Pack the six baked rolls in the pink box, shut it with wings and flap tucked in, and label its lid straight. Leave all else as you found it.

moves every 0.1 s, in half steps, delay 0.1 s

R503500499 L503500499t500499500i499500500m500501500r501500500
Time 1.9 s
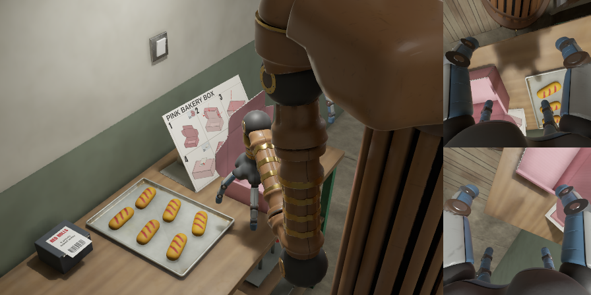C535 R580717629498600500439498579196t500390679i609500679m500609679r391500679e679647592 L525743529502600501493501400196t500610679i610500679m500390679r390500679e546706432

R504498501501500503500t500506500i494500500m500494500r506500500 L498496499503492499500t500494500i494500500m500506500r506500500
R507494504502502508500t500512500i489500500m500489500r511500500 L496492499506478499500t500488500i488500500m500512500r512500500
R510492507503502514500t500511500i489500500m500489500r511500500 L496488499507470497500t500489500i488500500m500512500r512500500
R512492510505502515500t500508500i489500500m500489500r511500500 L494486501508468498500t500492500i489500500m500511500r511500500
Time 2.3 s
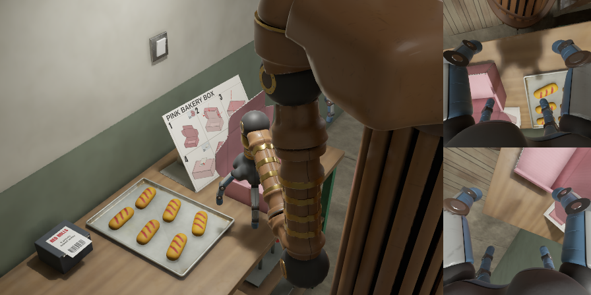C535 R580716630494600501440495580181t500400679i600500679m500600679r400500679e680648591 L523742529502600504504504400181t500600679i600500679m500400679r400500679e547706431

R513492513503504517500t500505500i489500500m500489500r511500500 L492486502508466498500t500495500i489500500m500511500r511500500
R511492512503504517500t500505500i489500500m500489500r511500500 L492488502508466498500t500495500i489500500m500511500r511500500
R511492512505504518500t500506500i489500500m500489500r511500500 L492488502508466498500t500494500i489500500m500511500r511500500
R511490512505504518500t500507500i489500500m500489500r511500500 L493488503508464498500t500492500i489500500m500511500r511500500
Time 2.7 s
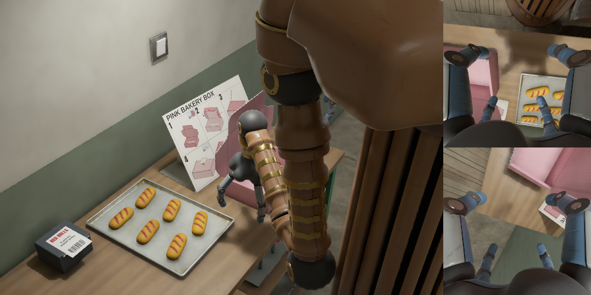C535 R582714633482598504443486581160t500408679i587500679m500587679r413500679e687651586 L521740530502599511530510405159t500592679i586500679m500414679r414500679e550705429

R512490510503504517500t500508500i489500500m500489500r511500500 L493486503508464498500t500492500i489500500m500511500r511500500
R512492510503502517500t500508500i489500500m500489500r511500500 L493488503508466498500t500491500i488500500m500512500r512500500
R511492512503502517500t500509500i489500500m500489500r511500500 L492488502508466498500t500491500i488500500m500512500r512500500
R511492512503504517500t500509500i488500500m500488500r512500500 L492488502508466498500t500491500i488500500m500512500r512500500
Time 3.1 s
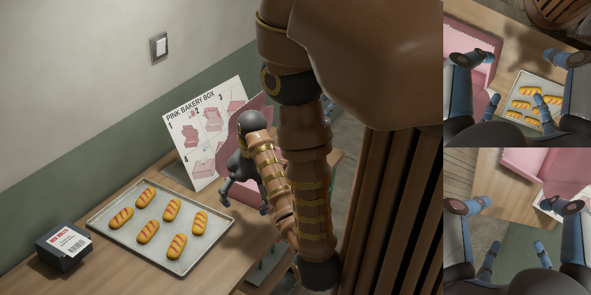C535 R584712636469595508447476581136t500418679i573500679m500573679r427500679e694655579 L519737531500598517556514418134t500581679i572500679m500428679r428500679e553704428

R511492512505504518500t500509500i488500500m500488500r512500500 L492488502508466498500t500491500i488500500m500512500r512500500e506496487
R510492514505504518500t500509500i488500500m500488500r512500500 L493488503508466498500t500491500i488500500m500512500r512500500e498498484
R510492514503504517500t500511500i488500500m500488500r512500500 L493486503508466498500t500489500i489500500m500511500r511500500e503496488
R513494513505504515500t500512500i487500500m500487500r513500500 L493486503508466498500t500488500i494500500m500506500r506500500e503496488
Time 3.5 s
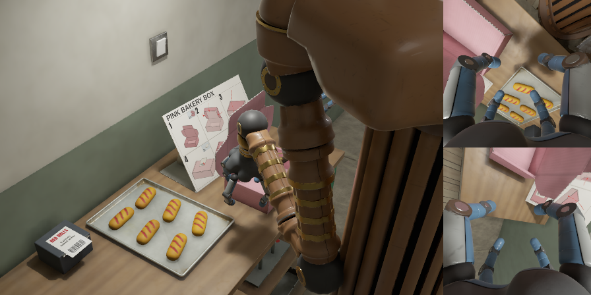C535 R585710639458590511453467582109t500430679i559500679m500559679r441500679e698660572 L517734531496597523576518437107t500569679i558500679m500442679r442500679e555703425

R511494512503504517500t500512500i487500500m500487500r513500500 L493488503508466498500t500488500i496500500m500504500r504500500e503496488
R511492512505502518500t500513500i487500500m500487500r513500500 L493488503508466498500t500499499e502498489
R511492512505502518500t500513499i487500499m500487499r513500499e515516469 L491488503508466498500t500493498i487500497m500513497r513500497e505498492
R511494512503504517500t500513499i487500499m500487499r513500499 L491488503508466498500t500496500i499500500m500501500r501500500e504498493
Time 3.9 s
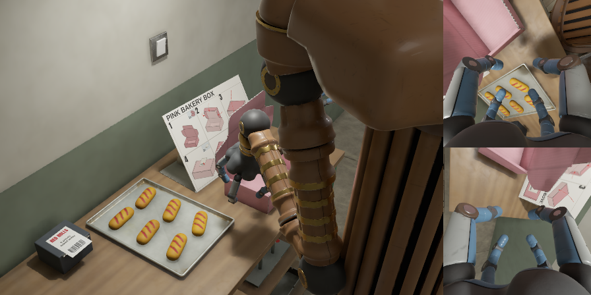C535 R587708642447583515460459582077t500447679i543500679m500543679r457500679e702665565 L515731532491596527590519461092t500559679i552500679m500448679r448500679e555702423

R510494514503504517500t500513500i494500500m500494500r506500500 L493488503508466498500e503498492
R510494514503504517500t500512500i495500500m500495500r505500500 L493488503508466498500t500500501i503500501m500497501r497500501e500498493
R511492512503504517500t500512500i496500500m500496500r504500500 L493488503508466498500t500498500i503500500m500497500r497500500e499498494
R511492512506504516500t500503499i493500498m500493498r507500498 L492488504508464498500e504498498
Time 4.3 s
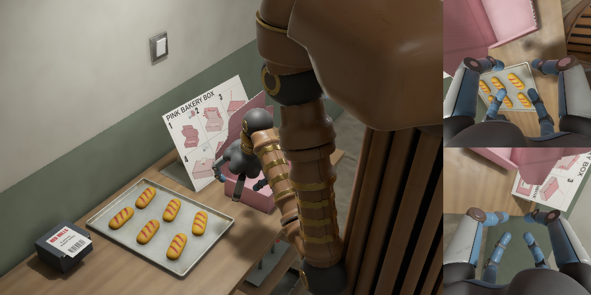C535 R588706645437576519468453582051t500463679i534500679m500534679r466500679e704669559 L512728533485594530597519488085t500554679i550500679m500450679r450500679e556702422

R508494513505504518500t500509495i481500492m500481492r519500492 L492488504508466498500e498500499
R510494514503502517500t500501500i499500500m500499500r501500500 L492488504508466498500e497502498
R508494513505502515500t500508498i493500497m500493497r507500497 L493488503508466498500e501500503
R508494513505504515500t500496503i509500504m500509504r491500504 L492488504508466498500e496502502
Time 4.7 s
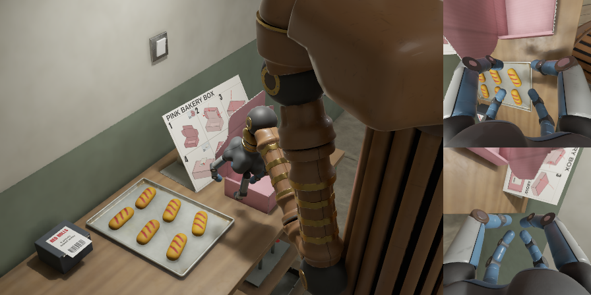C535 R590704648429566523476446581034t500470677i524500676m500524676r476500676e704673553 L510725534478592531597517516085t500552679i552500679m500448679r448500679e555702422

R508494510503504514500t500498501i503500501m500503501r497500501 L492488504508466498500e497502505
R508496510502502511500t500497502i507500503m500507503r493500503 L492488504508466498500
R507496507502502511500 L493490503507470497500
R506498506502502508500 L496492502506478499500e493504507
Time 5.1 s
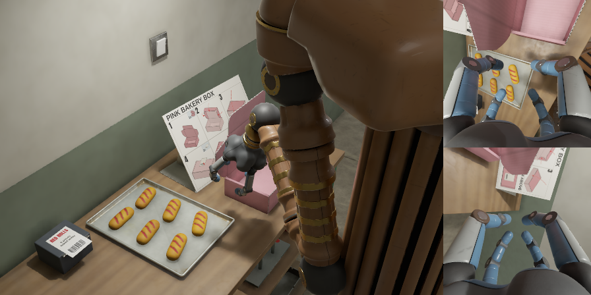C535 R591702651423559526483443580040t500469679i529500678m500529678r472500678e703677548 L508723535472591530590514542085t500552679i552500679m500448679r448500679e555702423

R504498505501502506500 L496496502503486499500e486504503
L499498502
hold
hold
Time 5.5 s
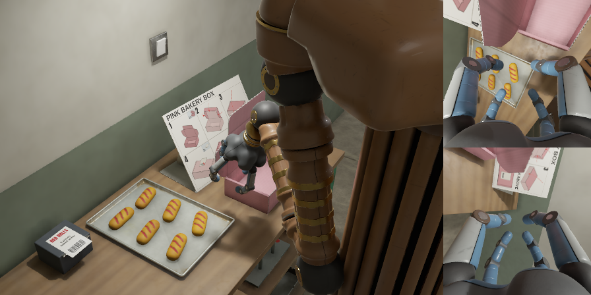C535 R591702651422556527486441580042t500469679i530500679m500530679r470500679e702679546 L507722535470591529585512550085t500552679i552500679m500448679r448500679e554703424

hold
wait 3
R503502499 L503500502
hold
hold
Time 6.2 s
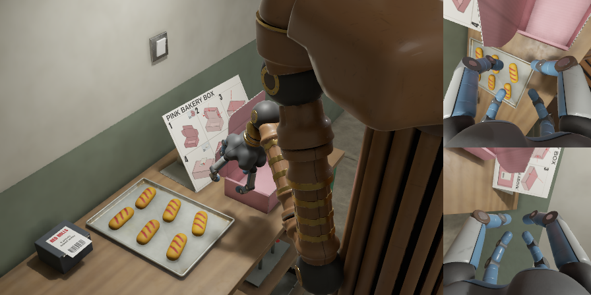C535 R592702651422556527486441580042t500469679i530500679m500530679r470500679e702679546 L507722535470591529586512550085t500552679i552500679m500448679r448500679e554703424

hold
B496498503
B486492509
B473485518
L510496492 B462479525
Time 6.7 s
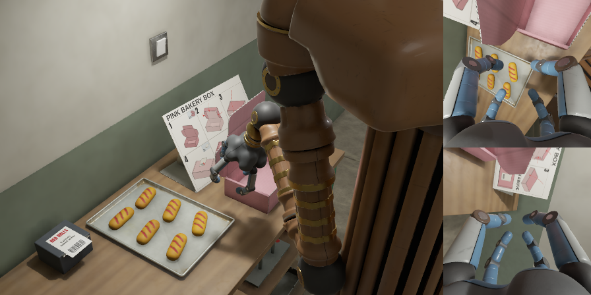C535 R590703650421556526485442580042t500469679i530500679m500530679r470500679e703679545 L508722533470591529585512551085t500552679i552500679m500448679r448500679e557703422

B454476529
B451474531
B453475531
B460479528
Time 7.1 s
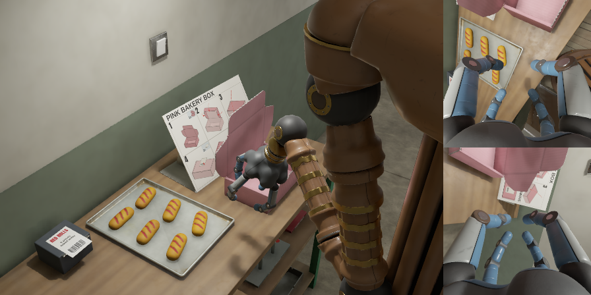C535 R594702636419556519478441578042t500469679i530500679m500530679r470500679e713679541 L521722511467591526580512558085t500552679i552500679m500448679r448500679e578703405

L490502502500500500500 B470485521
B483492512
hold
hold
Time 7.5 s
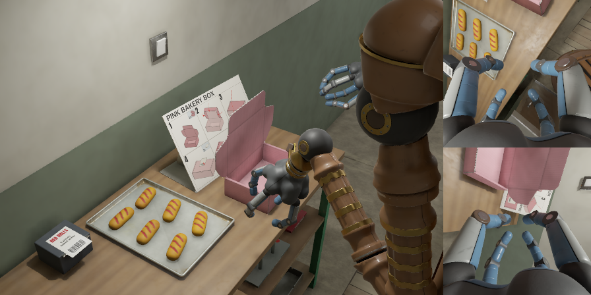C535 R594702625418556514473441576042t500469679i530500679m500530679r470500679e720679540 L530721497465590524576513563085t500552679i552500679m500448679r448500679e594703395

hold
hold
hold
R505494494
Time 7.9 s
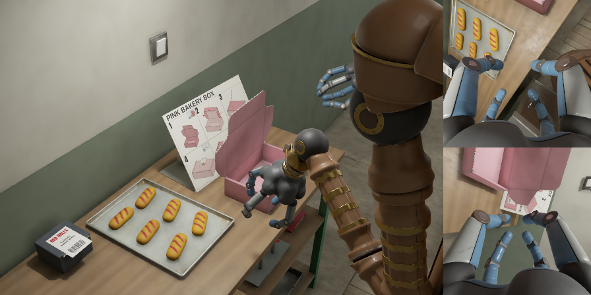C535 R592703627418556514473442577042t500469679i530500679m500530679r470500679e719679540 L528722498465591524576512563085t500552679i552500679m500448679r448500679e593703395

hold
hold
hold
hold
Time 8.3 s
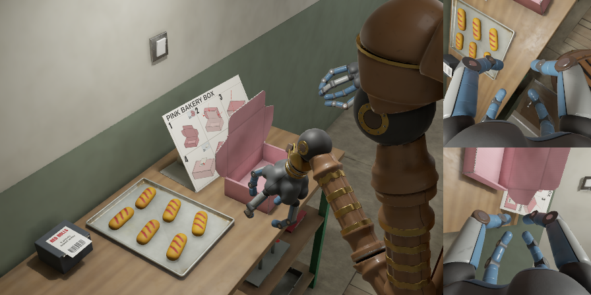C535 R594702626418556514473442577042t500469679i530500679m500530679r470500679e720679539 L530722497465591524576513563085t500552679i552500679m500448679r448500679e594703395

R500500497 L500502497
R501508496e500512500 L501510496e499512501
R501522496e499526501 L501524496e497528503
R500536497e499538501 L500538497e499538501
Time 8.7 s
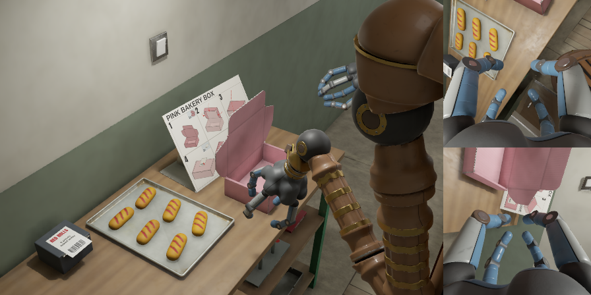C535 R593703626418556514473442577042t500469679i530500679m500530679r470500679e719680539 L529722497465591524576513563085t500552679i552500679m500448679r448500679e594704395

R499548499e496542499 L499548499e501540499
R498548496e496542499 L499548499e501540499
R498538496e500540500 L500540497e500540500
R500534497e500538503 L500536494e499540501
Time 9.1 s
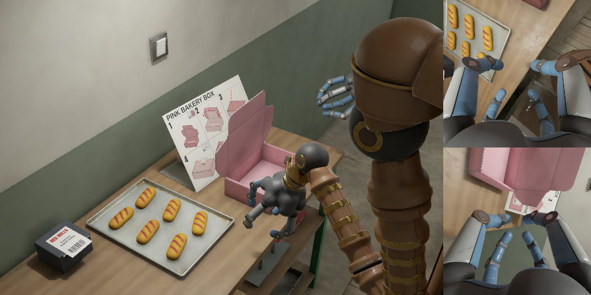C535 R593714626418556514473442577042t500469679i530500679m500530679r470500679e719689539 L529733498465591524576513563085t500552679i552500679m500448679r448500679e594712394

R500536497e500538503 L498538496e499540501
R500536497e499538501 L500538497e497540503
R500534497e499538501 L500536497e497540503
R498536496e499538501 L499538499e497540503
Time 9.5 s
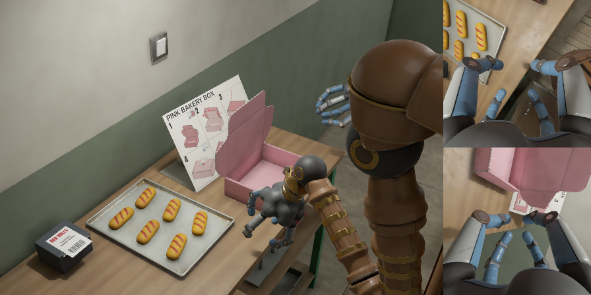C535 R593722626418556514473442577042t500469679i530500679m500530679r470500679e719698539 L529742497465591524576513563085t500552679i552500679m500448679r448500679e594721394

R498536496e500538503 L499538499e497540503
R500528497e503534506 L500528497e495542506
R500512497e502522507 L500512497e495532509
R500500497
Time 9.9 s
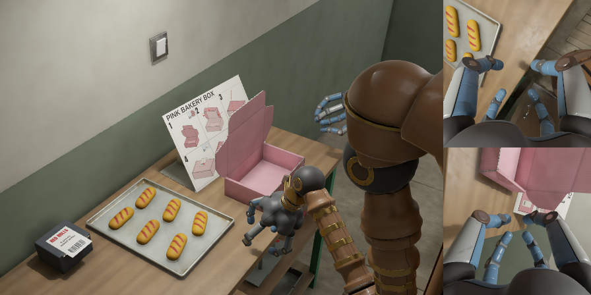C535 R593730626418556514473442577042t500469679i530500679m500530679r470500679e719706539 L529750497465591524576513563085t500552679i552500679m500448679r448500679e594730395

hold
hold
hold
R497500497 L479502511
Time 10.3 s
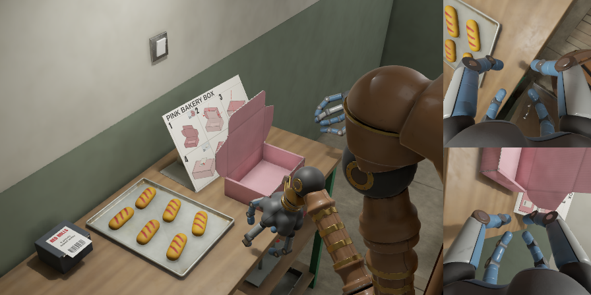C535 R593731626418556514473442577042t500469679i530500679m500530679r470500679e720707539 L529750497465591524576513563085t500552679i552500679m500448679r448500679e594731395

R497502497 L457504526
R496504499 L439506539
R496504499 L425504548
R497504497 L417504551
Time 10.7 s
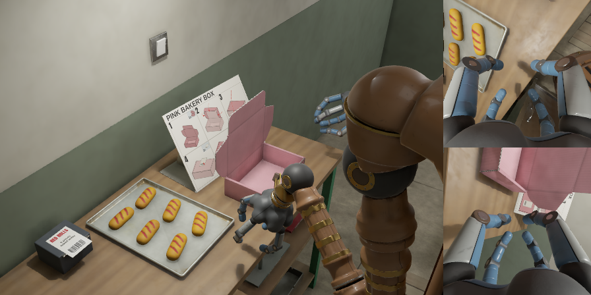C535 R593731626418556514473442577042t500469679i530500679m500530679r470500679e719707540 L521751503465591524576513563085t500552679i552500679m500448679r448500679e587734403

R498502496 L416504553
R498502496 L416504553
R498502496 L418504550
R498502496 L430504544
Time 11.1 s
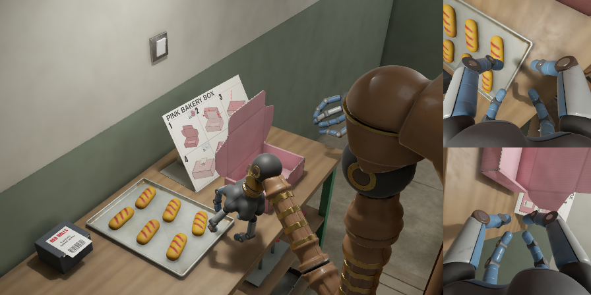C535 R592732626418556514473442577042t500469679i530500679m500530679r470500679e719708539 L502752515465591523576513563085t500552679i552500679m500448679r448500679e572736418

R497500497 L443502538
R497500497 L460500526
L472500515
L486500506
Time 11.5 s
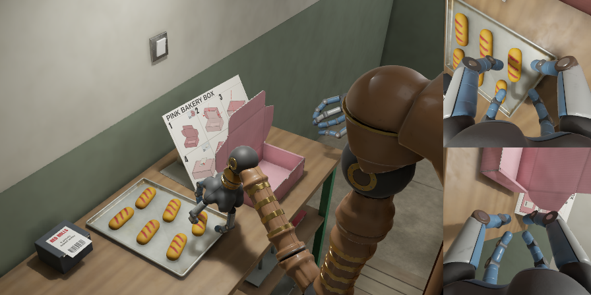C535 R592733626418556514473442577042t500469679i530500679m500530679r470500679e718708539 L489753524465591523576513563085t500552679i552500679m500448679r448500679e561735427

hold
hold
hold
hold
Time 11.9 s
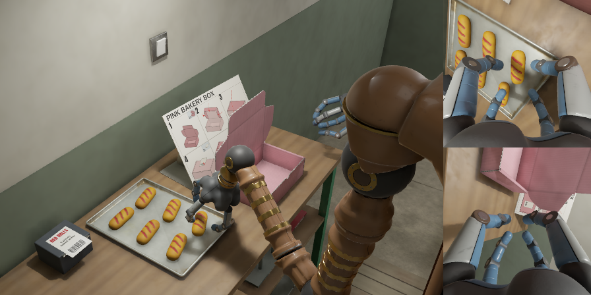C535 R592733626418556514473442577042t500469679i530500679m500530679r470500679e718708539 L487753525465591524576513563085t500552679i552500679m500448679r448500679e560735428

R498498496 L498500496
R498496493 L497500494
hold
hold
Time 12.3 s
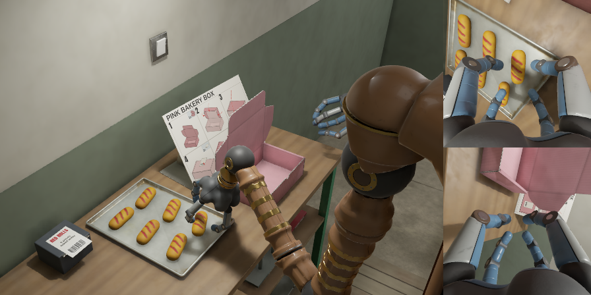C535 R592733626418556514473442577042t500469679i530500679m500530679r470500679e718708539 L487753525465591524576513563085t500552679i552500679m500448679r448500679e560735428

L500498497
hold
L497502500498500496500
L489510506491500486500
R499498499 L482516511485500478500
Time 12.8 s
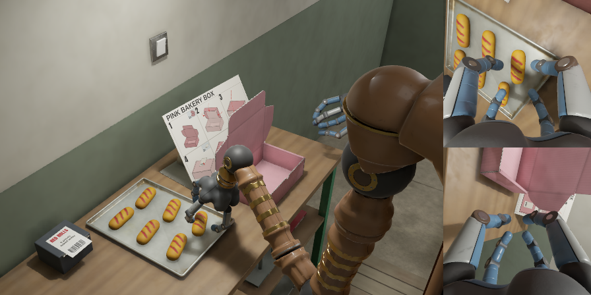C535 R592733625418556514473442577042t500469679i530500679m500530679r470500679e718708539 L487754525468592523577511563085t500552679i552500679m500448679r448500679e560735429

L479518514482500475500
L479520514482500475500
L479522514483502474500
L483528509485502475500
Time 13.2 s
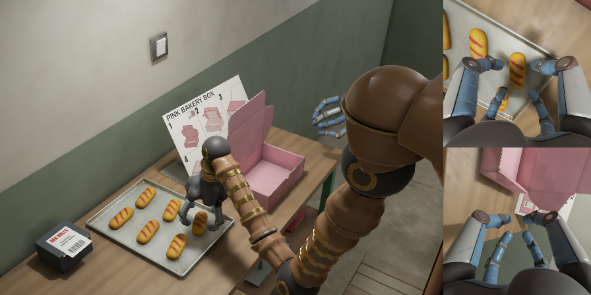C535 R591733626418556514473442577042t500469679i530500679m500530679r470500679e718708539 L483759528485598509578506562085t500552679i552500679m500448679r448500679e547732440

L492534503489500482500
L496536499492500488500
L497532497494500492500
L500522497497500494500
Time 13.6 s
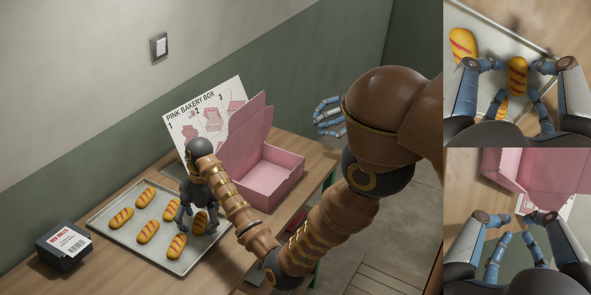C535 R592733626418556514473442577042t500469679i530500679m500530679r470500679e718708539 L481767529498600501579501561085t500552679i552500679m500448679r448500679e539728446

hold
L500506497
hold
Li500500501r500500501
Lt500495500i496500500m500504500r504500500
Lt500490500i490500500m500510500r510500500
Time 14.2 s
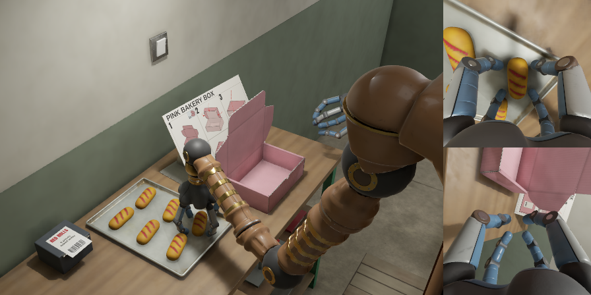C535 R592733626418556514473442577042t500469679i530500679m500530679r470500679e718708539 L481768529500600500579500561085t500552679i552500678m500448678r448500678e538728447

Lt500488500i489500500m500511500r511500500
Lt500495500i490500500m500509500r510500500
Lt500497500i496500500m500504500r504500500
Lt500499500i499500500m501500500r501500500
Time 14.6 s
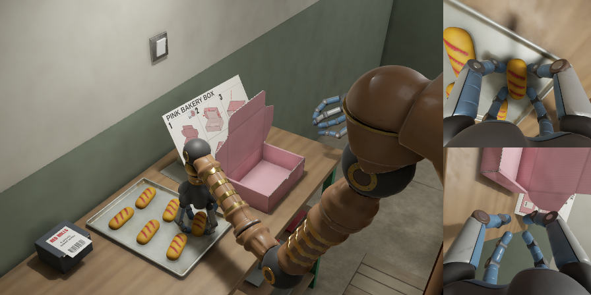C535 R592733626418556514473442577042t500469679i530500679m500530679r470500679e718708539 L481768529500600500579500561064t500541679i543500678m500458678r457500678e538728447

Lt500496499i497500499m500503499r503500499
hold
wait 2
L503482494505500507500
L507456493509500514500
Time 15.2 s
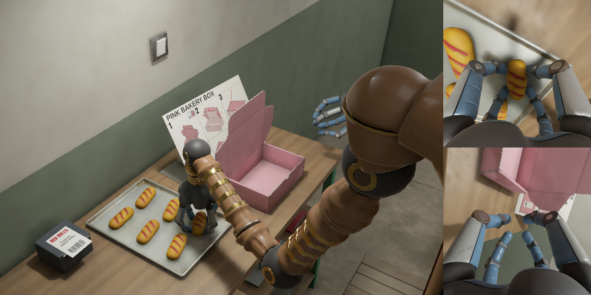C535 R592733626418556514473442577042t500469679i530500679m500530679r470500679e718708539 L481768529500600501579500561058t500538678i540500678m500460678r460500678e538728447

L511436491513500518500i498500500m500502500r502500500
L515430492514500521500
L524432498515504525500t500499500
L534438504515506528500t500498500
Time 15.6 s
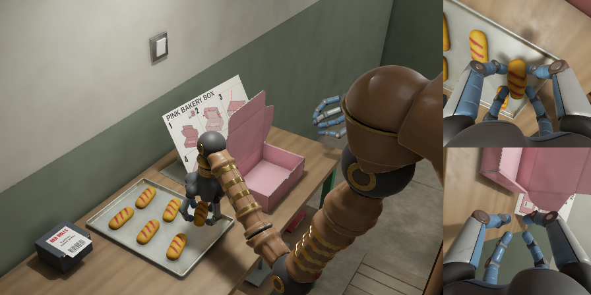C535 R592733626418556514473442577042t500469679i530500679m500530679r470500679e718708539 L484754529485598511579506561057t500538678i539500678m500461678r461500678e544730443

L543452510514508529500i498500500m500502500
L549464515513510531500r502500500
L554472518511512532500
L557476520511514532500
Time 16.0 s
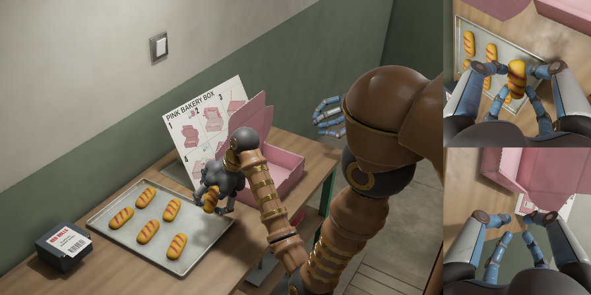C535 R592733626418556514473442577042t500469679i530500679m500530679r470500679e718708539 L492745532467592521580516557055t500537678i538500678m500462678r461500678e554734436

L563478526513514531500m500501500r501500500
L568478533511514529500i500501500
L571482547508516524500m500499500r499500500
L573490562503516517500
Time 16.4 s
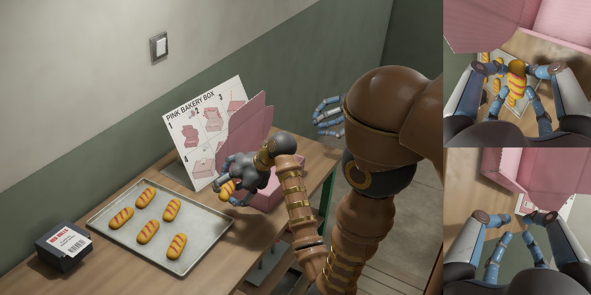C535 R592733626418556514473442577042t500469679i530500679m500530679r470500679e718708539 L507738540448579534581532550055t500536678i538500678m500462678r462500678e564735429

L569496572499514510500t500500501
L564502575496514502500i501500500
L557506580493512493500
L554508583488512486500m500501500r501500500
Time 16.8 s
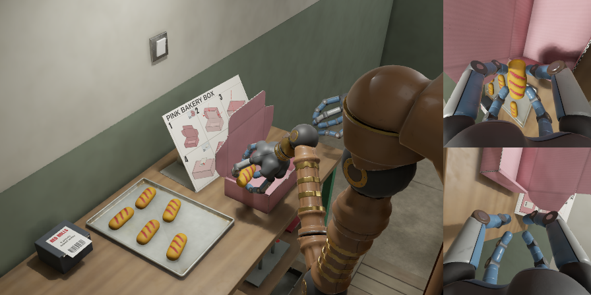C535 R592733626418556514473442577042t500469679i530500679m500530679r470500679e718708539 L522738557448577538584537540057t500537679i539500678m500461678r460500679e562734436

L550510584485510484500i499500500e449466600
L549510586485510484500
L547510585487510482500
L548510580487510482500
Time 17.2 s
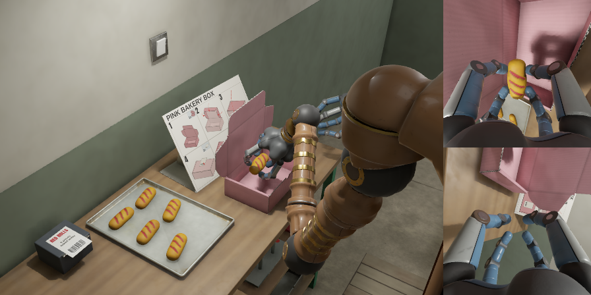C535 R592733626418556514473442577042t500469679i530500679m500530679r470500679e718708539 L534741577459585532590532530056t500537679i539500679m500461679r460500679e552727458

L541508571488510483500
L535506557491508486500
L524504542494506489500
L517502526497504492500
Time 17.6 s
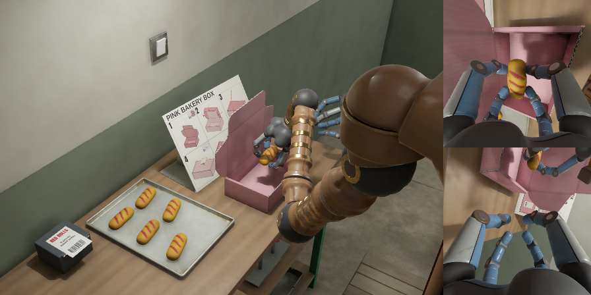C535 R592733626418556514473442577042t500469679i530500679m500530679r470500679e718708539 L543744592469591526594526522056t500537679i539500679m500461679r461500679e550717476

L506500511
L500500500
hold
hold
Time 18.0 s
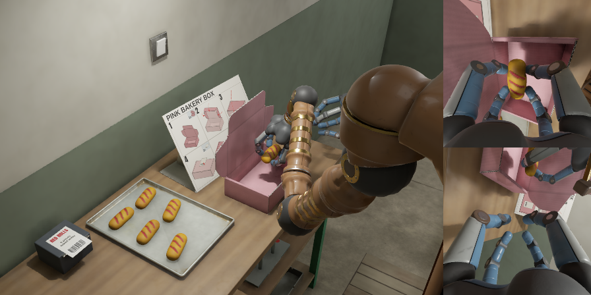C535 R592733626418556514473442577042t500469679i530500679m500530679r470500679e718708539 L545745595471592525595524521056t500537679i539500679m500461679r461500679e550715480

L500498497
hold
L497510500500502497500
L492534506495502493500
L488552510494500492500
